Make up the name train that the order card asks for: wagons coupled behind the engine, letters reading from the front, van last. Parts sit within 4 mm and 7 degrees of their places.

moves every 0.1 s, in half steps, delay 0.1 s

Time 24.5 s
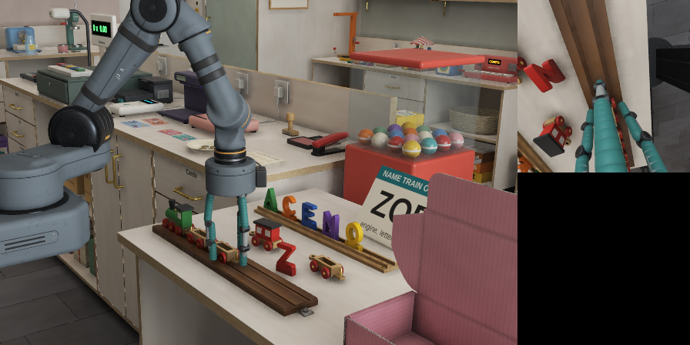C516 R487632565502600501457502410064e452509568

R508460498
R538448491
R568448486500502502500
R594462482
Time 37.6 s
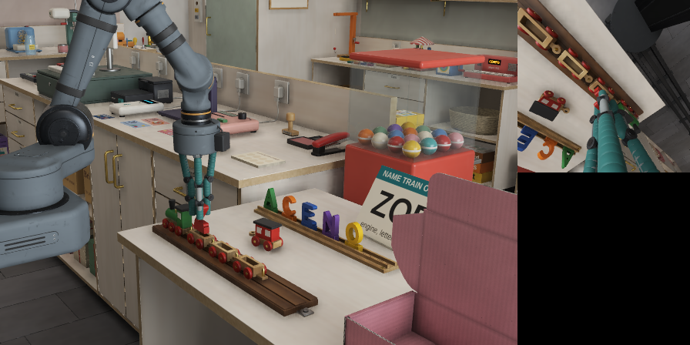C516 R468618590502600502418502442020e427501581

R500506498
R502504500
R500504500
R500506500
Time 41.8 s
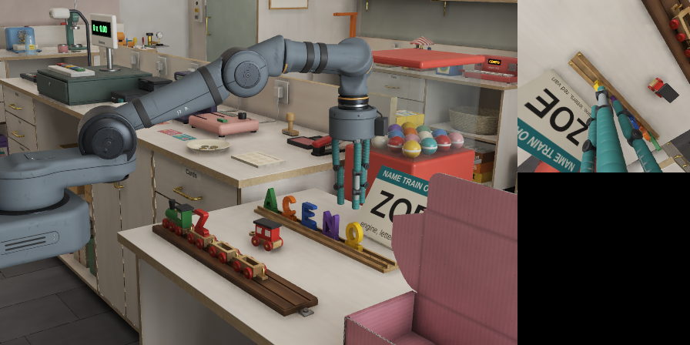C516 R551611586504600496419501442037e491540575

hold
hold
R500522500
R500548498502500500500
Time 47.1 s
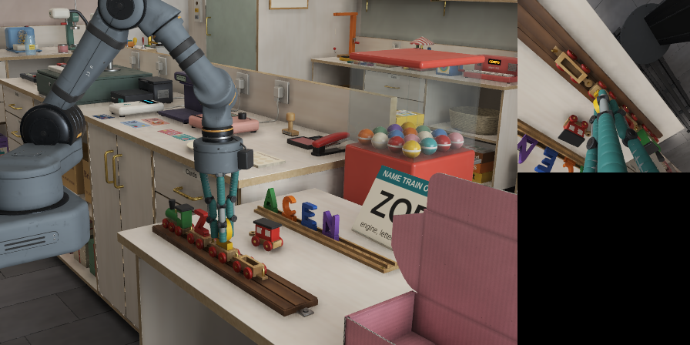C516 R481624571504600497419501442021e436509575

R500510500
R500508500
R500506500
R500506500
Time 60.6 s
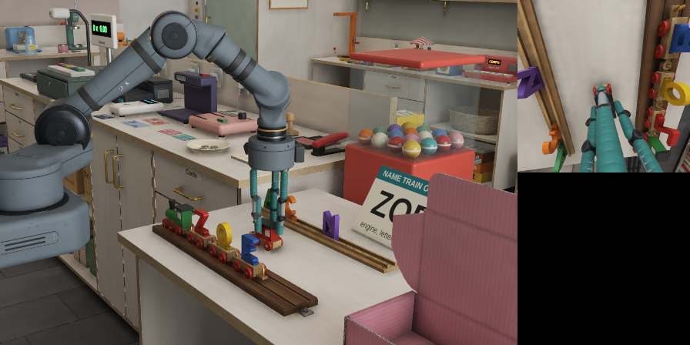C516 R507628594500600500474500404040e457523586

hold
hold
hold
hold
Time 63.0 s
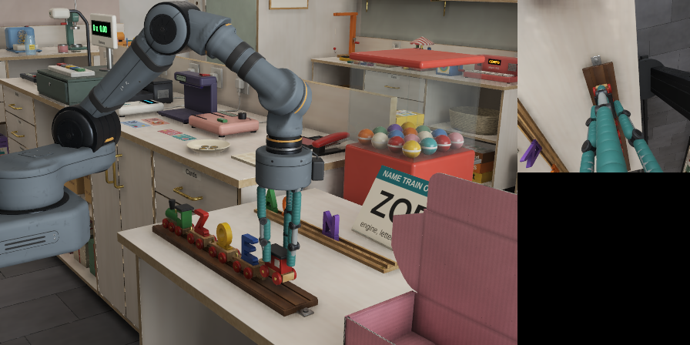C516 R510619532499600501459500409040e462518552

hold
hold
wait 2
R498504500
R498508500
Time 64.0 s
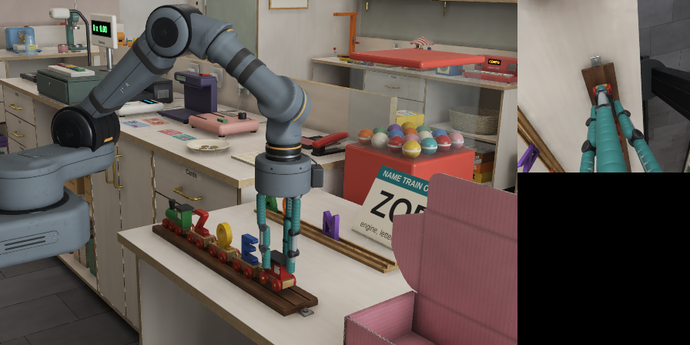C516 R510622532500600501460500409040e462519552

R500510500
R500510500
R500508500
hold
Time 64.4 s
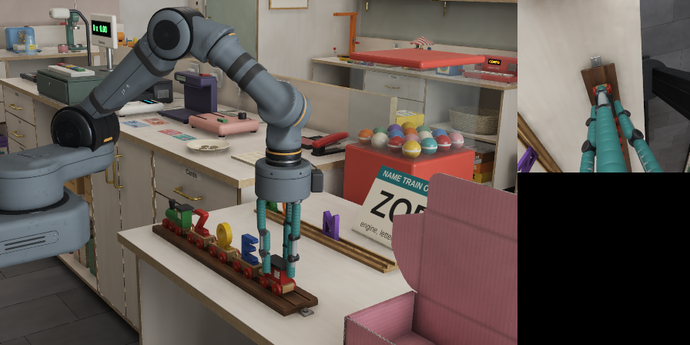C516 R510625532500600501459500409040e463520551

hold
R498500500498500500516
hold
R500500500
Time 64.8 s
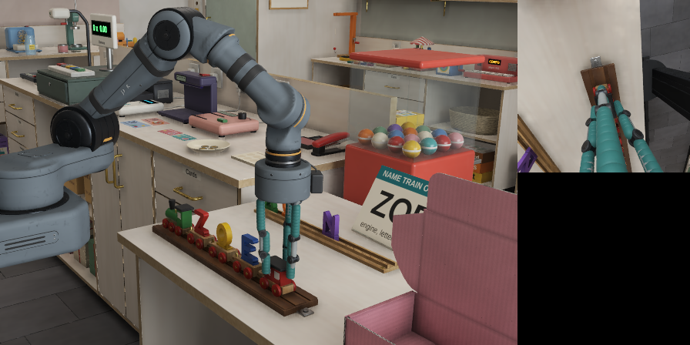C516 R510625532500600500460500409042e463520552

hold
hold
hold
R500496500
R500480500
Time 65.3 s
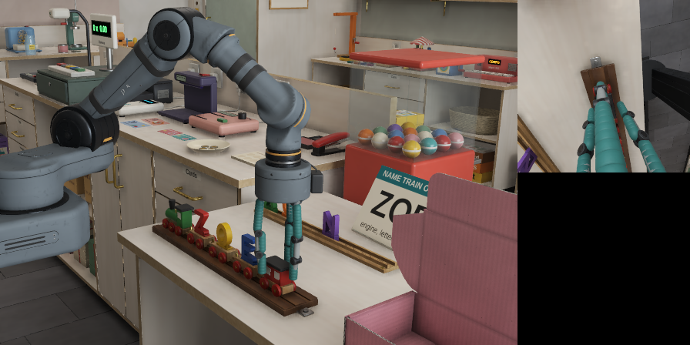C516 R510625532500600500459500409056e463520552

R500460500
R500432500
R500412500
R500406500
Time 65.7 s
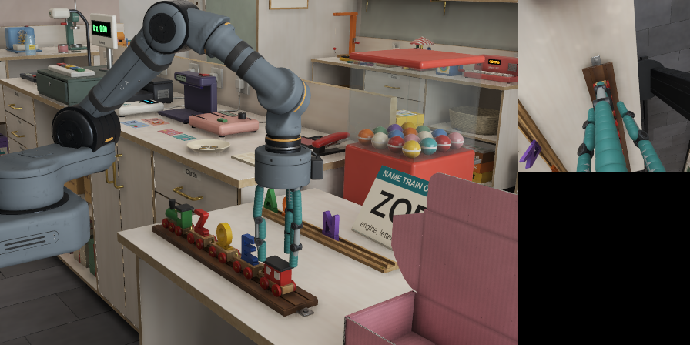C516 R510619532500600500459500409056e460516553

R500412500502500500500
R500434500
R500456500
R500478500
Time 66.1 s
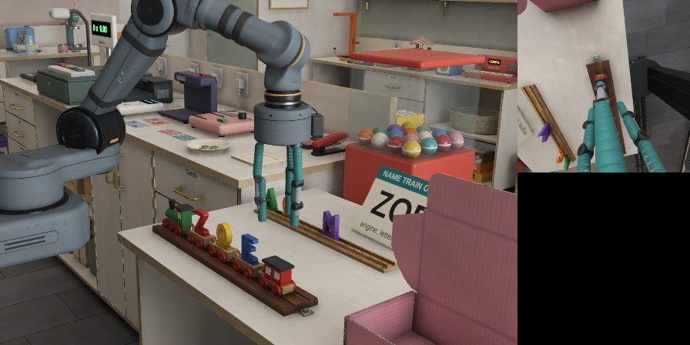C516 R510598532501600500459500409056e456509554

hold
hold
hold
hold
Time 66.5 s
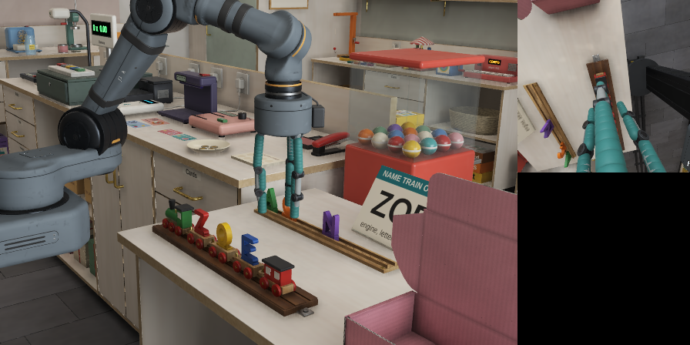C516 R510595532500600500459500409056e456509554

hold
hold
hold
hold
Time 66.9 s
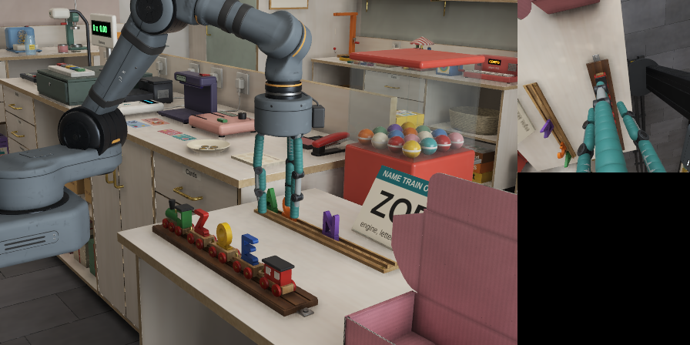C516 R510595532500600500459500409056e456509553

hold
hold
hold
hold
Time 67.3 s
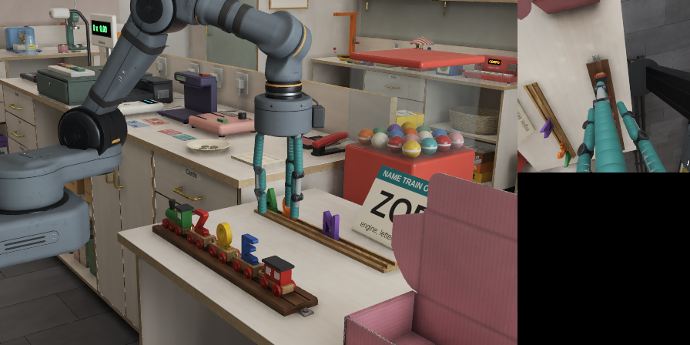C516 R510595532500600500459500409056e456509553

done
